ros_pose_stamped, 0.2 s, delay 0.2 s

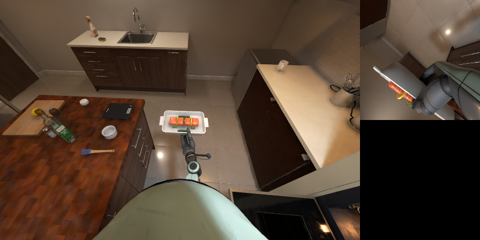R 629 -50 982, 88 16 44, 43 8 -90, 44, tips 20 29 148, 28 92 150, 5 92 150, -16 90 145. Base. Head 0 50. Camera 110 0 1723, 64 0 -77, 0 -100 0
pose: {position: {x: 0.6286, y: -0.0498, z: 0.9822}, orientation: {x: -0.406, y: 0.340, z: -0.541, w: 0.653}}
gripper: {position: 0.0440}
thumb: {thumb_x: 0.0202, thumb_y: 0.0287, thumb_z: 0.1476}
index: {index_x: 0.0276, index_y: 0.0916, index_z: 0.1497}
middle: {middle_x: 0.0054, middle_y: 0.0919, middle_z: 0.1496}
ring: {ring_x: -0.0160, ring_y: 0.0897, ring_z: 0.1451}
base: {forward: 0.0000, left: 0.0000, turn_left: 0.000}
head: {pan: 0.001, tilt: 0.874}

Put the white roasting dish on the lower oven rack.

pose: {position: {x: 0.6285, y: -0.0500, z: 0.9895}, orientation: {x: -0.394, y: 0.332, z: -0.546, w: 0.661}}
gripper: {position: 0.0293}
thumb: {thumb_x: 0.0218, thumb_y: 0.0586, thumb_z: 0.1395}
index: {index_x: 0.0266, index_y: 0.0632, index_z: 0.1421}
middle: {middle_x: 0.0059, middle_y: 0.0735, middle_z: 0.1440}
ring: {ring_x: -0.0163, ring_y: 0.0819, ring_z: 0.1442}
base: {forward: -0.0001, left: 0.0000, turn_left: -0.088}
head: {pan: 0.004, tilt: 0.874}
